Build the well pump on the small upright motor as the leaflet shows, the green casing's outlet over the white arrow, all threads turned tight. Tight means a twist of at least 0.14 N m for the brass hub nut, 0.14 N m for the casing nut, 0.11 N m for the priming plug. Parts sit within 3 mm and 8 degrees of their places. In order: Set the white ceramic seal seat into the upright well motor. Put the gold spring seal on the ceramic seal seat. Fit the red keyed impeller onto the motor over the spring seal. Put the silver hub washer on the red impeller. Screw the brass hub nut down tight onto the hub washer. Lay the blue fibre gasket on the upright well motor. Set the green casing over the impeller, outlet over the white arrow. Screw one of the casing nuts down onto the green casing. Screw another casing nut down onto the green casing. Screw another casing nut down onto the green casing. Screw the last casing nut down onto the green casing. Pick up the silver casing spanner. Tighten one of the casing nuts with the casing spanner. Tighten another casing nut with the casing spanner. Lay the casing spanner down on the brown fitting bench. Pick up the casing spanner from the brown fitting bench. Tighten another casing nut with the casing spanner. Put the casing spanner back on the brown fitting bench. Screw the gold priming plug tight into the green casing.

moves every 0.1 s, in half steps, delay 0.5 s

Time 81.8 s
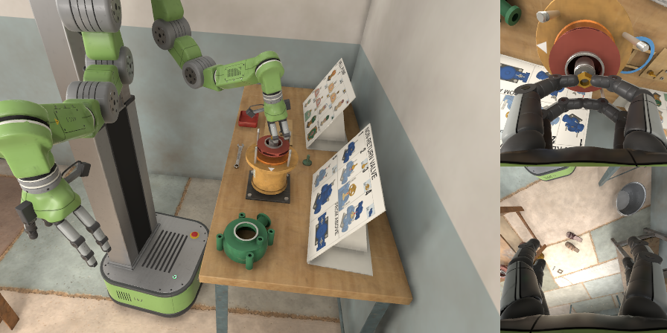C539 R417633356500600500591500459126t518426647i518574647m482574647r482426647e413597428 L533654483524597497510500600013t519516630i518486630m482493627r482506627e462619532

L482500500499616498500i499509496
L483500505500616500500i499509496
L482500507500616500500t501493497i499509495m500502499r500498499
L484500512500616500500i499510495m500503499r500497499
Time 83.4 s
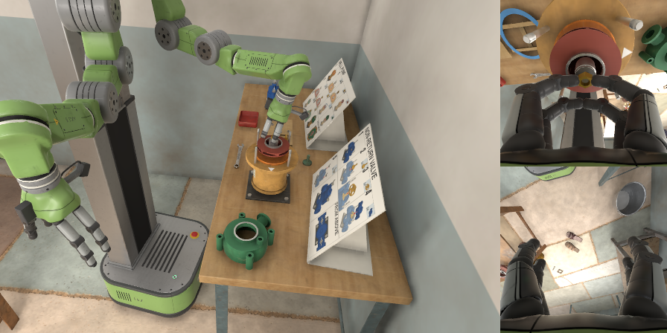C539 R417634356500600500591500459126t518426647i518574647m482574647r482426647e413597429 L524655486478597510456500410013t519517630i518487630m482493628r482506627e475593525

hold
L497498503t500497499i499505498m500501500r500499500
L496496501500492500500t500501500i500501500m500501500r500499500
L493494495499452498500i500499500m500499500r500501500
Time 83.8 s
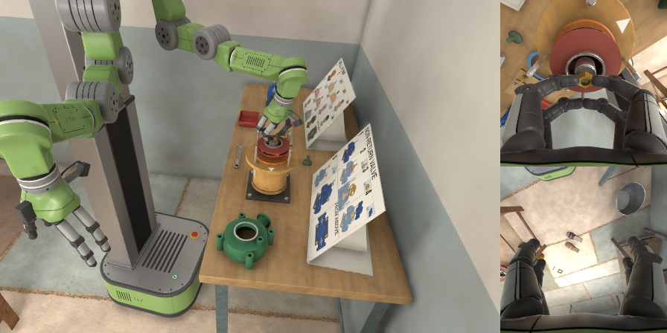C539 R417633356500600500591500459126t518426647i518574647m482574647r482426647e413597429 L525655488484597518424500435013t519517630i518487630m482493628r482506627e474590524

L489494491497408497500t500502500i500499500m500498500r500502500
L491496489497388497500t500502499i500498499m500497499r500503499
L492500488499384496500t500502499i500498499r500503499
L497500487499384496500t500503500i500495499m500491501r500510501
L499500487500386497500t500501501i500495500m500491503r500510503
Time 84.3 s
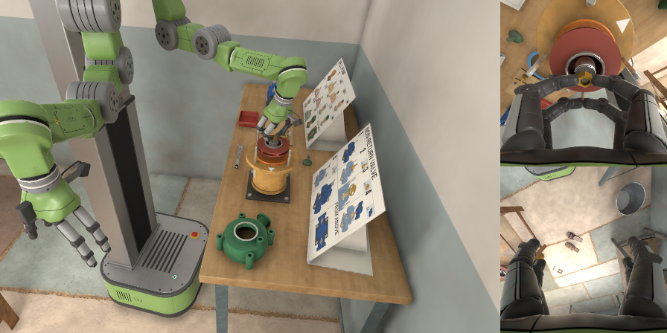C539 R417633356500600500591500459126t518426647i518574647m482574647r482426647e413597429 L525654487483597517429500430016t519518631i518486631m482493628r482506628e474591524

L504500489500386497500i500497501m500492503
L508500491502386496500t499499500r500504502
L509500492503386497500i500501500r500502501
L512498492502384499500
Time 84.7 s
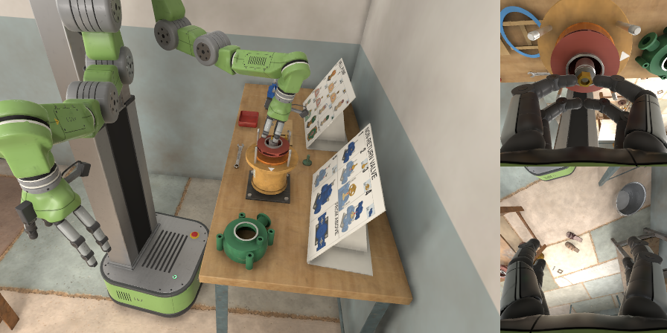C539 R417633356500600500591500459126t518426647i518574647m482574647r482426647e412597428 L524654484479598499505500400021t519520630i518483630m482490627r482510627e473601529

L513498497503384500500m500499500
L514500501503386500500r500501500
L515500505503386500500
L514500507504384502500
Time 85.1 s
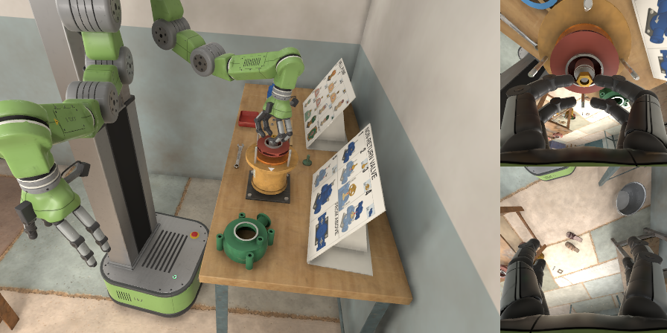C539 R417633356500600500591500459126t518426647i518574647m482574647r482426647e413597428 L525654480489598486579500439025t519521631i518479631m482481630r482519630e469611532

L512500511504384502500
L510500515501386502500
L506500516501386502500
L505498517501386504500
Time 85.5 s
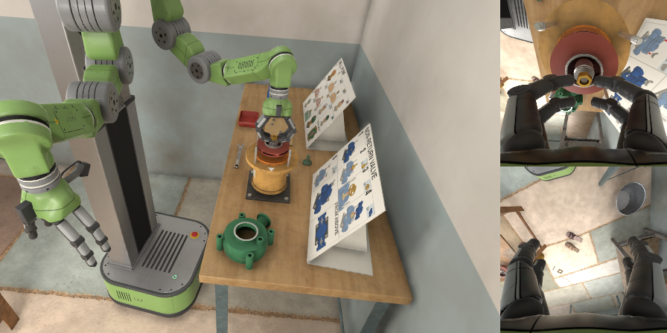C539 R417633356500600500591500459126t518426647i518574647m482574647r482426647e413597428 L529654479503599485598500521024t518520631i518480631m482480631r482520630e467616532

L500498518500386506500
L499498520498384504500
L495500518498384504500
L490502516498386504500t500497500i500503500m500503500r500497500
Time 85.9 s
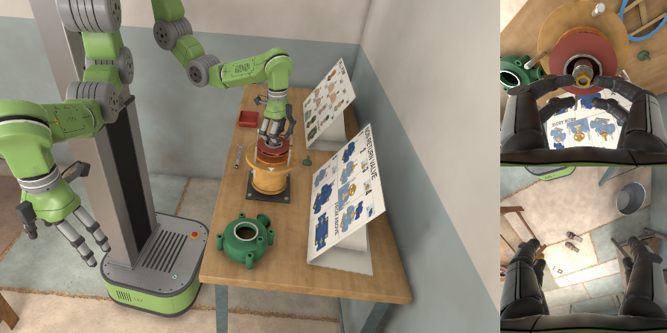C539 R417633356500600500591500459126t518426647i518574647m482574647r482426647e413597428 L532655482512599494546500589024t518520631i518480631m482480631r482520630e467618530

L486502515497386503500t500495500i500505500m500505500r500495500
L486502512497394503500t500495500i500505500m500505500
L491502508498434501500t500496500i500499500m500505500r500495500
L495500504500484500500t500502500m500505500r500495500
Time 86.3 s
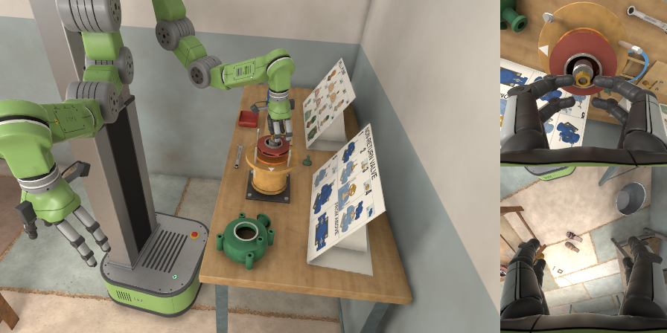C539 R417633356500600500591500459126t518426647i518574647m482574647r482426647e413597428 L532654486509600503462501592024t518520631i518480631m482480631r482520630e469618528

L504500499500546500500m500505500r500495500
L512500495500594500500t500498498i500507497m500504497r500496497
L511498491500612500500t500489494i500519490m500514491r500486491
L508500488500614500500t500482490i500527483m500521484r500479484
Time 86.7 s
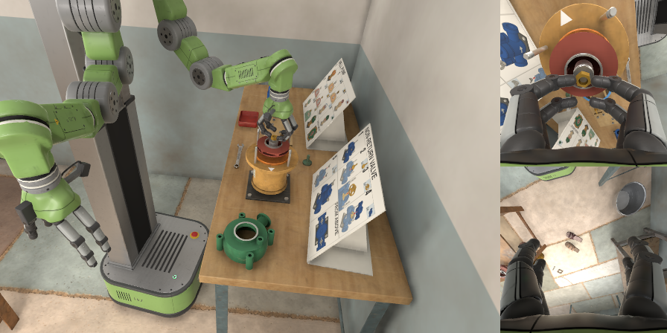C539 R417633356500600500591500459126t518426647i518574647m482574647r482426647e412597429 L530655488503600506407500537016t518516631i518483631m482485631r482516630e470618528

L504498486500614500500t500482489i500528481m500520486r500481486
L499498487500616500500r500482488
L497500487500616500500i500528482m500517489r500483489
L494500487500614500500t501484489i500526483m500516489r500484490
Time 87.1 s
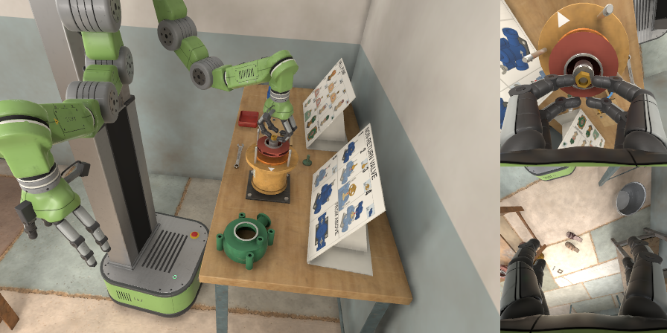C539 R417633356500600500591500459126t518426647i518574647m482574647r482426647e413597428 L531655487505600505431500572018t518516630i518483630m482490629r482510629e470618528

L489500488499614498500t501485490i500525484m500515490r500486490
L486500491497614500500t501486491i500523486m500513491r500487492
L483500493500616500500t500487492i500522487m500512493r500489493
L482500497500616500500t500488492i500520488m500511493r500490494
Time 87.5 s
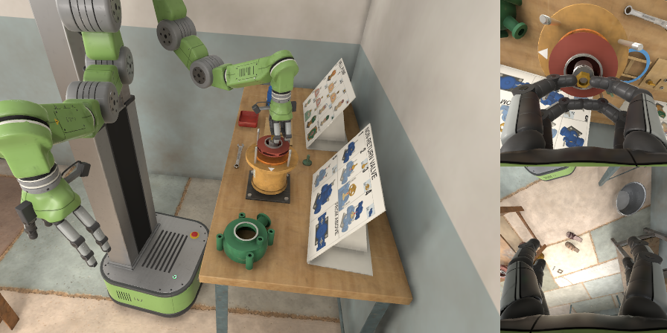C539 R417633356500600500591500459126t518426647i518574647m482574647r482426647e412597428 L533655483507600500510500599015t517515630i518484631m482495627r482506626e470616528

L480500501500614500500t500488493i500519489m500510494r500491495
L480500504500614500500t501489493m500509494
L481500509500616500500i500518490m500508495r500492495
L482500513500616500500t500490494i500517491r500493496
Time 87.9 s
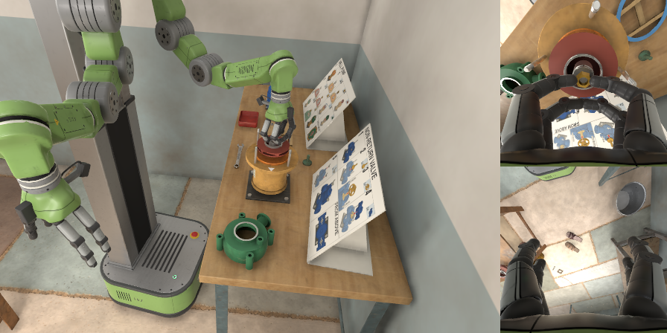C539 R417633356500600500591500459126t518426647i518574647m482574647r482426647e412597429 L531655480504600494583500556015t518515631i518484631m482495627r482506627e469615529

L485500516500614500500
L487500519500614500500m500507496
L490500519500614500500i500516491
L493500519500614500500
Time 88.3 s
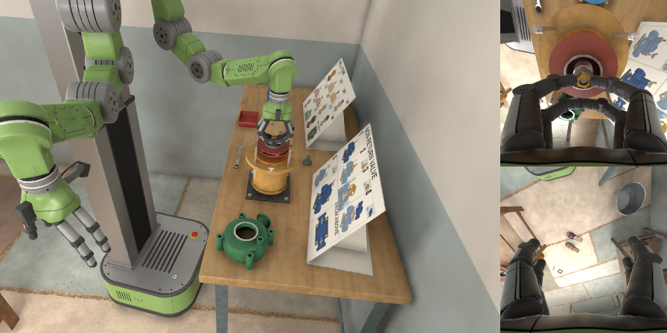C539 R417634356500600500591500459126t518426647i518574647m482574647r482426647e412597429 L527655479498600493596500472015t519515631i518484631m482495627r482506627e468611529

L497500521500614500500i500515492
L501500520500616500500
L504500520502616499500
L507500518502606499500
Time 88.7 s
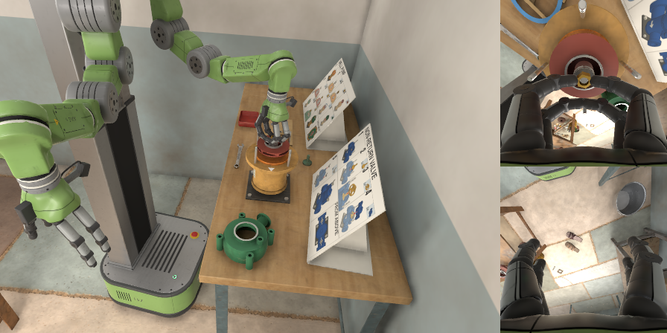C539 R417633356500600500591500459126t518426647i518574647m482574647r482426647e412597429 L524656482494600497541499409014t518516631i518485631m482495627r482506627e467607530

L505500512501566502500
L501500507500524500500
hold
L498500504500498500500
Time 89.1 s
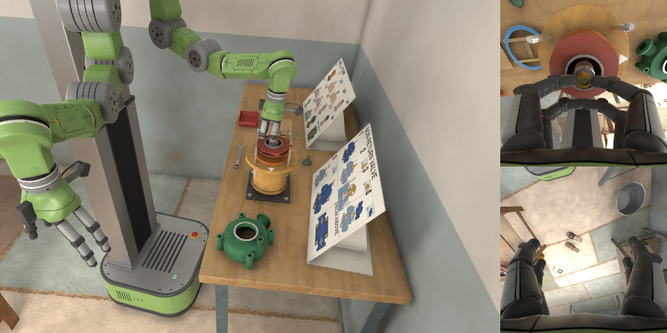C539 R417633356500600500591500459126t518426647i518574647m482574647r482426647e413597429 L524656486494600502456500410014t518515631i518485631m482495627r482506627e466602531

hold
Lt500492496i500511494m500505497r500495497
L498498504t500497498i500504498m500502499r500498499
L497496503500490500500t500501500i500499500m500499500r500501500
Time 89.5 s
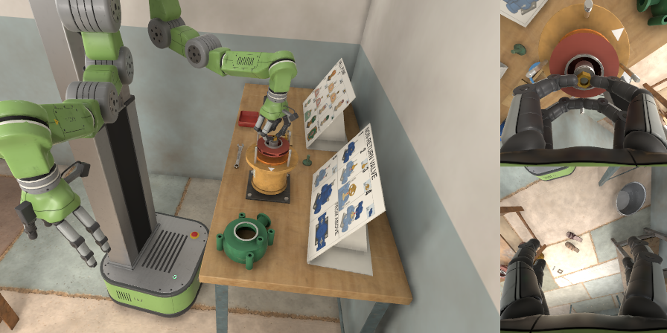C539 R417634356500600500591500459126t518426647i518574647m482574647r482426647e412597429 L525656487496600505423500436014t518515631i518485631m482495627r482506627e466600531

L493496498500450500500r500501500
L491496492500408500500t500502500i500498500m500498500r500502500
L492496488500388500500t500502500i500497500m500498500r500502500
L495496486499384498500t500505500i500494500m500493501r500507501
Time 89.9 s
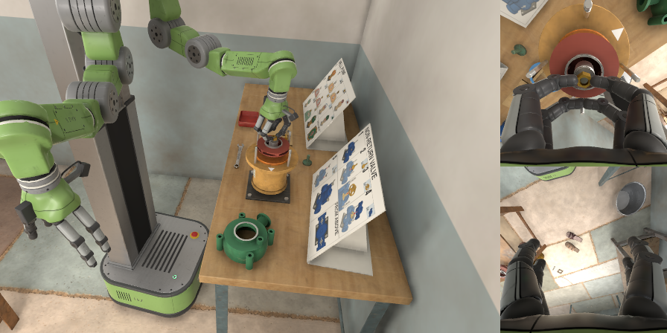C539 R417634356500600500591500459126t518426647i518574647m482574647r482426647e412597429 L525656487496600505424500435015t518516631i518485631m482494628r482506627e467600531

L500498484499386498500t500505500i500496500m500490502r500510502
L501500486498386501500t500503499i500499499m500490502r500509502
L504498486498384501500t500499499r500506501
L508498488500384500500r500504502
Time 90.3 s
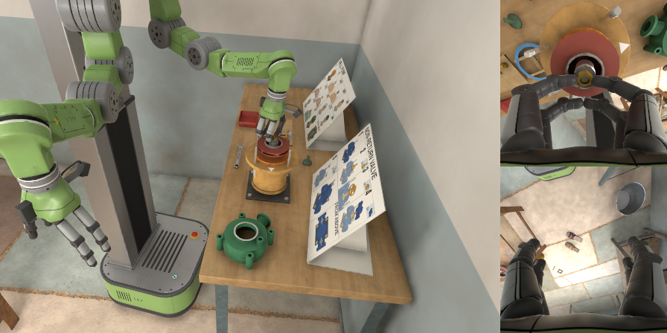C539 R417633356500600500591500459126t518426647i518574647m482574647r482426647e413597429 L524655485493600502472500404020t518519631i518483631m482492628r482508627e467603530

L511498491500384500500t500498500r500502501
L512500495500386500500
L514500498500386500500
L516498500499386498500
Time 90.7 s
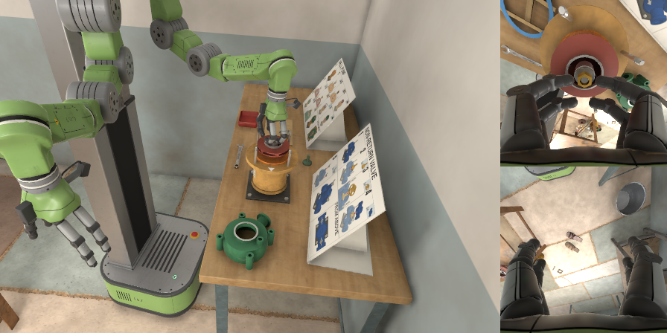C539 R417633356500600500591500459126t518426647i518574647m482574647r482426647e413597428 L524655481494600496555500417027t518523631i518479631m482482630r482518629e468608530

L515498505499386498500m500499501
L514498509500384500500
L513498512500384500500
L512500514500386500500
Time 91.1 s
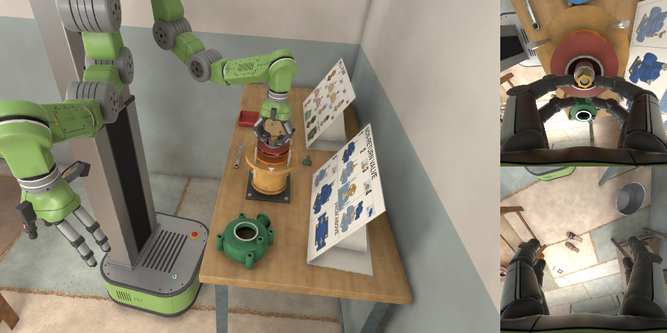C539 R417633356500600500591500459126t518426647i518574647m482574647r482426647e413597428 L527655479499600493599500489025t518521631i518480630m482481630r482520630e469613529

L506500516500386500500
L503498519500386500500
L500498518499384498500
L499500520499384498500
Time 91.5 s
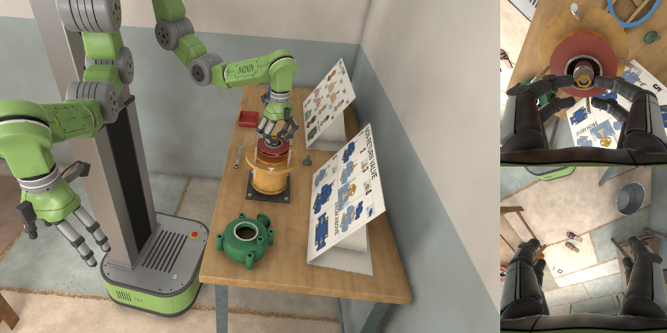C539 R417633356500600500591500459126t518426647i518574647m482574647r482426647e413597428 L531655481505600495572500569025t518521631i518480630m482480631r482520630e469616528

L493500519500386500500
L490498516500386500500t500497500i500502500m500503500r500497500
Re502502499 L488500513498386501500t500495500i500505500m500505500r500495500e500494500
L486504512498394501500t500495500m500505500
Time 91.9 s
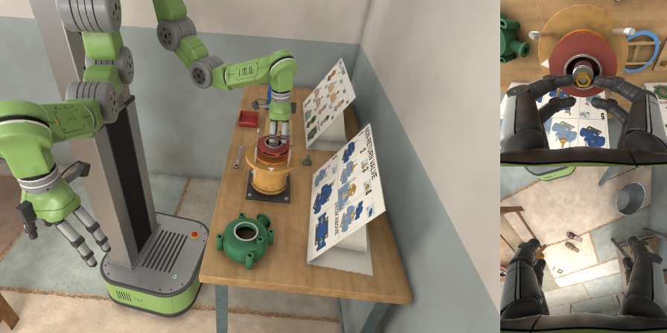C539 R417633356500600500591500459126t518426647i518574647m482574647r482426647e412597428 L532655484507600501493500600025t518521631i518480630m482480631r482520630e470618528

L489502509500434500500t500496500i500505500m500505500r500495500
L495502504500484500500t500502500i500499500m500505500r500495500
L504500499500546500500i500499500m500505500r500495500
L509500495500594500500t500494497i500511495m500509495r500491495
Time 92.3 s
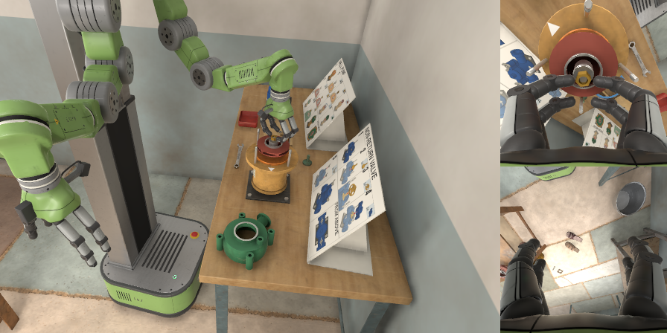C539 R417634356500600501591500459126t518426647i518574647m482574647r482426647e413597428 L531655487504600505419500559020t518518631i518481630m482482631r482517630e470618528

L511500491500612500500t500486492i500522487m500517487r500483488
L508498488500614500500t500482488i500528480m500522481r500479482
L502498487500616500500t501484489i500526482m500517487r500484488
L499498487499616498500t501483490i500527482m500518488r500483489
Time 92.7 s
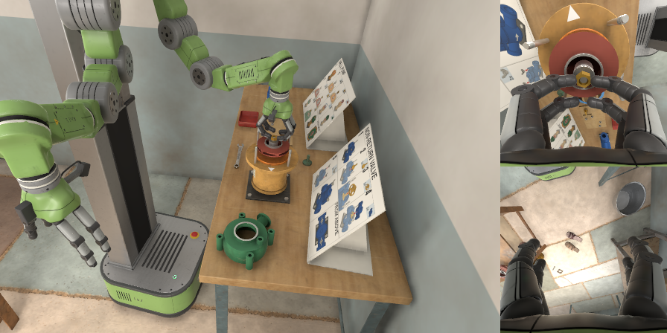C539 R417633356500600500591500459126t518426647i518574647m482574647r482426647e413597428 L530656488503600506412500547020t518518631i518482631m482488631r482512631e470618528

L495498486499616498500
L491498487500614500500r500482488
L488498489500614500500i500526482m500517488r500483489
L485500492500616500500t500486491i500524484m500515490r500485490
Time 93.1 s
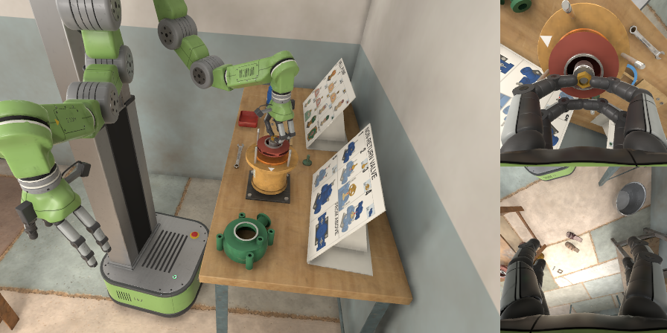C539 R417634356500600500591500459126t518426647i518574647m482574647r482426647e413597428 L533656485506600502478500598013t518514629i518485630m482494626r482506626e470617528

L482500495500616500500t500488492i500522486m500513491r500488492
L480500499500614500500t500489494i500520488m500511493r500490494
L479500503500614500500t500490494i500518489m500510494r500491495
L478500506500614500500i500517490m500509495r500492495
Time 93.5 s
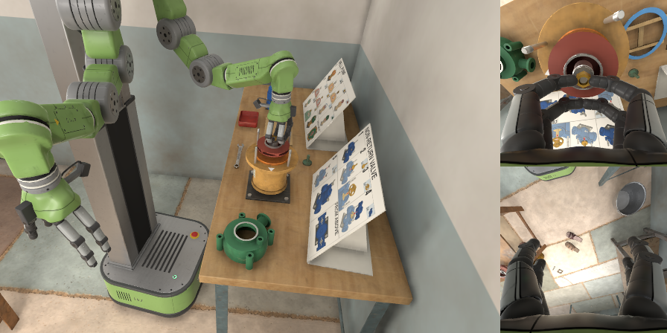C539 R417634356500600500591500459126t518426647i518574647m482574647r482426647e412597428 L532656481506600496560500580013t519514630i518485631m482494627r482505627e469616528

L481500509500616500500t500491495m500508495r500493496
L482500513500614500500i500516491
L485500516500614500500i500515491
L487500519500614500500t499491495m500507496r500494496
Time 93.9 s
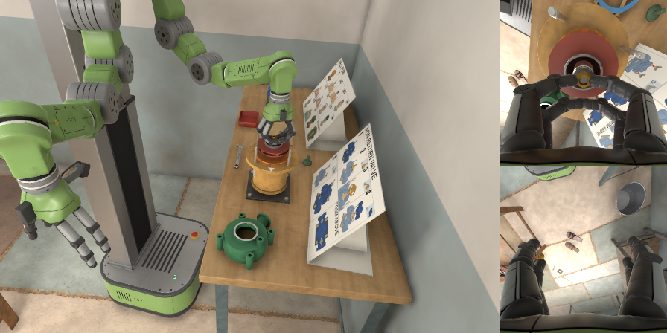C539 R417634356500600500591500459126t518426647i518574647m482574647r482426647e412597429 L528656479501600493600499505013t519514630i518485631m482494627r482505627e468613529

L492500521501616502500
L496500522501616502500
L498500523500614500500
L503500521500614500500
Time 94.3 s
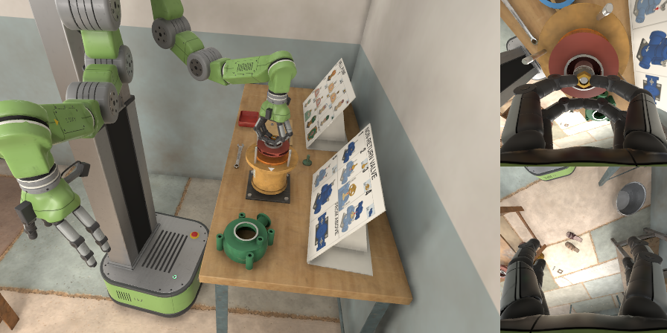C539 R417633356500600500591500459126t518426647i518574647m482574647r482426647e412597429 L525656480496600495568499427013t519515630i518485631m482494627r482505627e467610530

L506500519500616500500
L507500518500608500500i501516491m500508495r500492496
L505498512500566500500
hold
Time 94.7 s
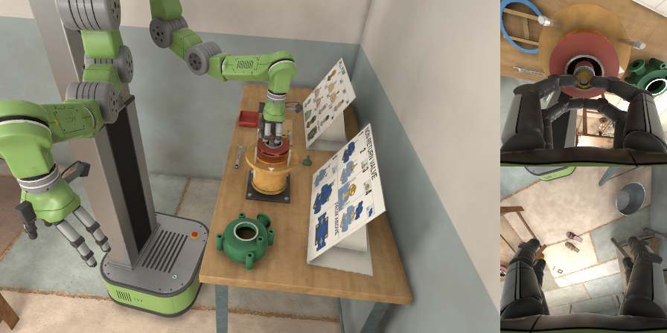C539 R417634356500600500591500459126t518426647i518574647m482574647r482426647e413597428 L523656484493600501487500401013t518515630i518485631m482494627r482506627e467605530

L498498504500502500500
hold
Lt500493496i500512493m500506496r500494496
Lt500497499i500505498m500502499r500498499
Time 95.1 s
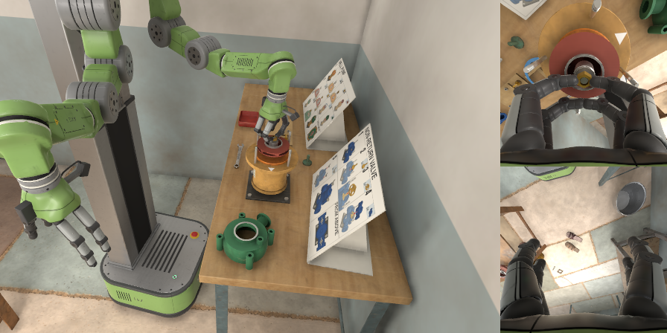C539 R417633356500600500591500459126t518426647i518574647m482574647r482426647e413597428 L525656487496600505425500434013t518515630i518485631m482494627r482506627e466601531

L498496501500492500500t500501500i500499500m500499500r500501500
L495496497500452500500t500501500m500499500
L491496492499408498500t500502500i500498500m500498500r500502500
L492496488499388498500t500502500i500498500m500498500r500502500
L495496486500384500500t500505499i500494499m500493500r500507500
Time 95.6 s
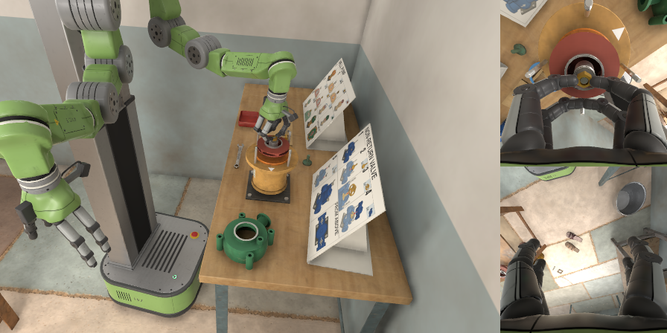C539 R417633356500600500591500459126t518426647i518574647m482574647r482426647e413597428 L525656487496600505424500435013t518515630i518485631m482494628r482506627e466601531

L498498486498384501500m500490502r500510502
L501500486498384501500t501503500i500498500m500491502r500510503
L505500488500386500500t501499500m500494502
L508498488500386500500
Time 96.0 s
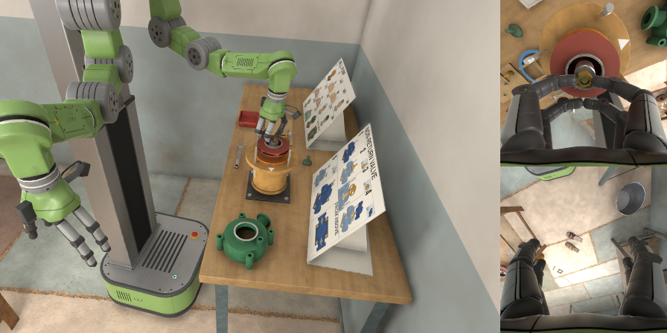C539 R417633356500600500591500459126t518426647i518574647m482574647r482426647e413597428 L524656486494600503461500408019t518518631i518483631m482492628r482508627e467604530

L509498489499386498500t500498500i500501500m500498501
L513498494499384498500r500501500
L514498498500384500500
L515500502500386500500
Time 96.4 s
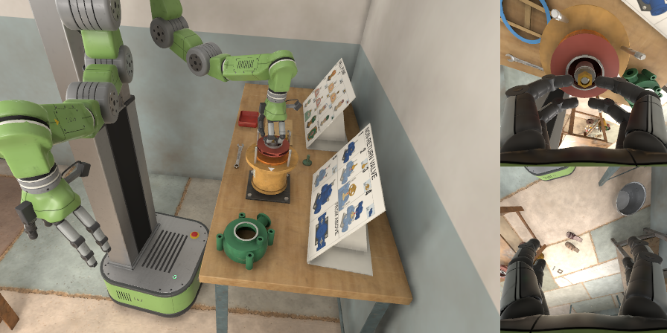C539 R417633356500600500591500459126t518426647i518574647m482574647r482426647e413597428 L524655482494600497546500411027t518522631i518479631m482483630r482517630e468609530

L515500505500386500500
L514498509500384500500
L512498511499384498500
L510498515499386498500
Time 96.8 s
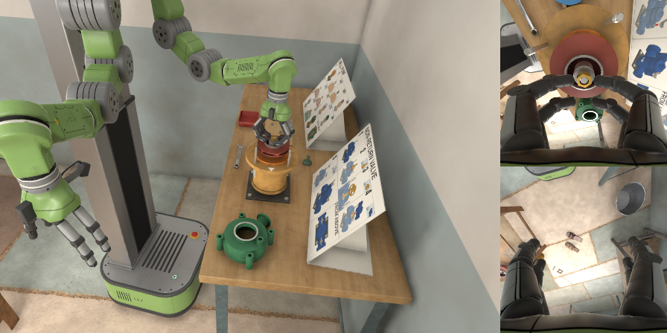C539 R417633356500600500591500459126t518426647i518574647m482574647r482426647e413597428 L527655479499600493598500478024t518520631i518480631m482481631r482519630e469613529

L507498518500386500500
L505498517500386500500
L500500518500386500500
L496500520500384500500
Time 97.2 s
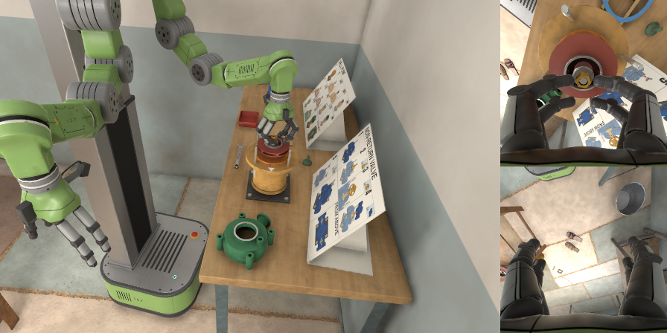C539 R417633356500600500591500459126t518426647i518574647m482574647r482426647e413597428 L531655480504600495579500561024t518520631i518480631m482480631r482520630e469616528

L495498518500384500500
L490500516500386500500t500497500i500503500m500503500r500498500
L486502515500386500500t500495500i500505500m500505500r500495500
L486502512499394498500t500495500i500505500m500505500
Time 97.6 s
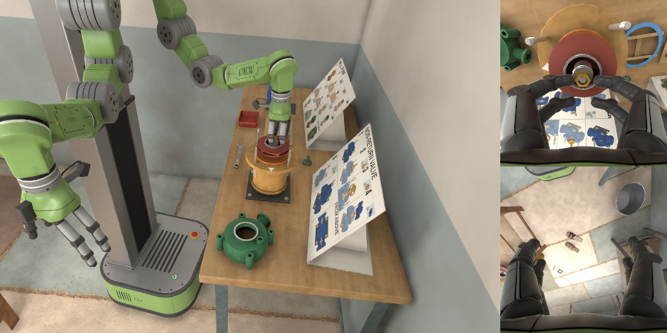C539 R417633356500600500591500459126t518426647i518574647m482574647r482426647e413597428 L532655484507600500505500600024t518520631i518480631m482480631r482520630e470618528

L491502508500434500500t500496500i500500499m500505500r500495500
L495500504500484500500t500502500m500505500r500495500
L504500499500546500500i500498500m500504500r500495500
L510500494500594500500t500498498i500507498m500505497r500496498
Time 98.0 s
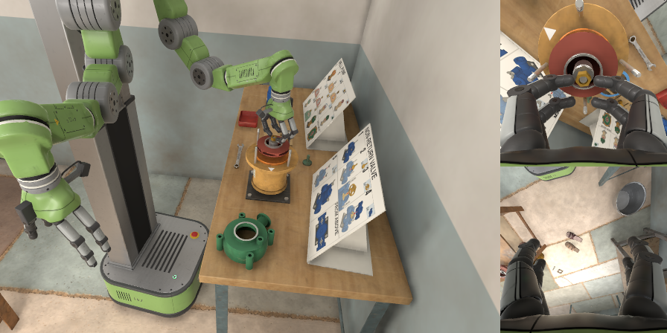C539 R417633356500600500591500459126t518426647i518574647m482574647r482426647e413597428 L531656487505600505426500568022t518519631i518481631m482482631r482519630e470619528

L511500491500612500500t500489494i500518491m500514491r500487491
L506498489500614500500t500482489i500526483m500522483r500479484
L504498489500614500500t500482488i500527481m500520485r500480485
L501498486499614498500t500481489i500528482m500518488r500481488
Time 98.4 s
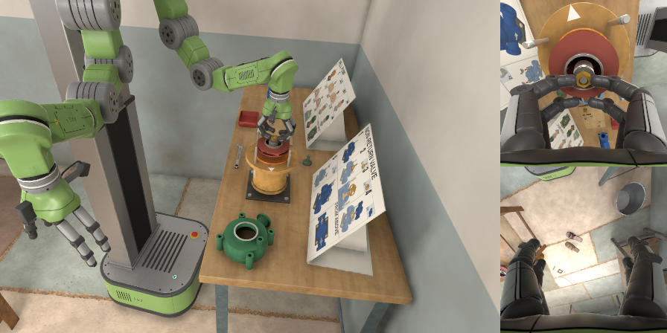C539 R417633356500600500591500459126t518426647i518574647m482574647r482426647e413597428 L530656488503600506408500539019t518517631i518482630m482488631r482513630e470619528

L497498487499616498500t500482489r500482488
L494498487500614500500t500483489i500526483m500516489r500484489
L489500488500614500500t500485490i500525484m500514490r500486490
L486500491500616500500t500487492i500522487m500512492r500488492
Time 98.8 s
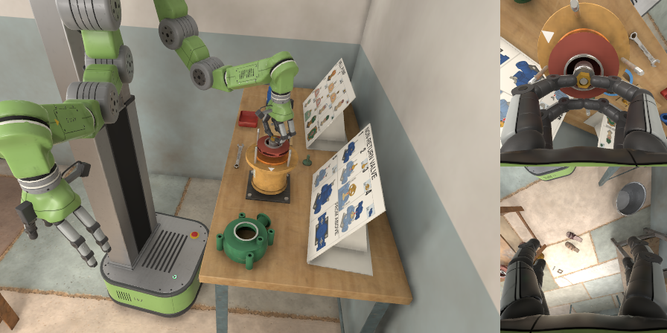C539 R417634356500600500591500459126t518426647i518574647m482574647r482426647e413597428 L532656485506600503467500595016t519515630i518483630m482495626r482506626e470618528

L483500493500616500500t499488493i500520489m500510494r500490494
L482500497500616500500t499489493i500519489m500509494r500491494
L480500501500614500500t499489494i500518490m500508495r500492495
L480500504498614501500t500490494i500517491
